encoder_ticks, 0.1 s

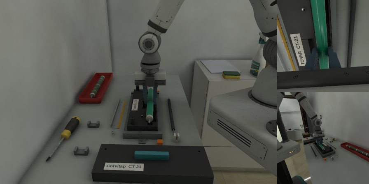R joints -57 28 124 1 28 -97, 295 358 59, -1 0 -100, -46 -89 0, 23. Torso joints 549. Base. Camera -323 661 422, 84 -35 -43, -39 -92 -2
1404,2371,3459,2055,2365,949,23,549,0,0,2048

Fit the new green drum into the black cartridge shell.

1404,2376,3459,2055,2359,949,17,549,0,0,2048
